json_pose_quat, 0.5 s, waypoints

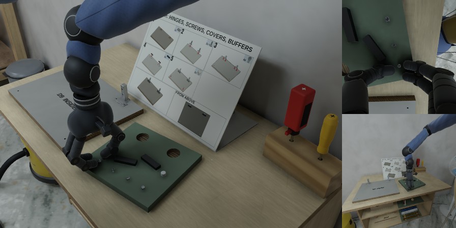R 504 -174 23, 0 0 -100, -82 58 0, 16, tips 0 -20 159, 15 19 160, -15 19 160. Base. Camera -70 -589 662, 76 28 -59, 33 -94 -1
{"arm": {"position": [0.504, -0.174, 0.023], "rotation": [0.001, 0.461, -0.887, 0.000], "gripper": 0.016, "thumb": [0.000, -0.020, 0.159], "index": [0.015, 0.019, 0.160], "middle": [-0.015, 0.019, 0.160]}, "base": [0.000, 0.000, 0.000]}

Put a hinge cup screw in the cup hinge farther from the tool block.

{"arm": {"position": [0.504, -0.174, 0.021], "rotation": [-0.002, 0.459, -0.888, 0.002], "gripper": 0.007, "thumb": [0.000, -0.015, 0.159], "index": [0.015, 0.014, 0.160], "middle": [-0.015, 0.014, 0.160]}}
